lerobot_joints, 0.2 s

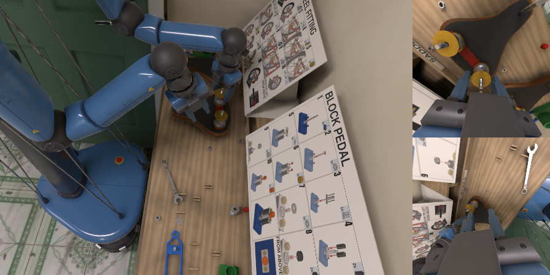R joints -20 2 126 0 -106 80, 463 -76 236, 35 13 -93, -80 -48 -37, 33. L joints -12 20 80 0 -100 -128, 546 114 108, 0 0 -100, -64 77 0, 51. Torso joints 815. Base. Camera 432 -544 865, 7 52 -85, 99 3 11
{"right_j1.pos": -20.0, "right_j2.pos": 2.0, "right_j3.pos": 125.6, "right_j4.pos": 0.1, "right_j5.pos": -105.7, "right_j6.pos": 79.9, "right_grip.pos": 35, "left_j1.pos": -12.4, "left_j2.pos": 19.9, "left_j3.pos": 80.5, "left_j4.pos": -0.2, "left_j5.pos": -100.4, "left_j6.pos": -128.1, "left_grip.pos": 54, "t1.pos": 815.3, "forward.pos": 0.0, "left.pos": 0.0, "turn_left.pos": 0.0}

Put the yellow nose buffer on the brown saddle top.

{"right_j1.pos": -19.9, "right_j2.pos": 2.0, "right_j3.pos": 125.6, "right_j4.pos": 0.2, "right_j5.pos": -105.7, "right_j6.pos": 80.0, "right_grip.pos": 35, "left_j1.pos": -12.5, "left_j2.pos": 19.9, "left_j3.pos": 81.7, "left_j4.pos": -0.2, "left_j5.pos": -101.7, "left_j6.pos": -128.1, "left_grip.pos": 54, "t1.pos": 815.4, "forward.pos": -0.1, "left.pos": 0.0, "turn_left.pos": 0.0}
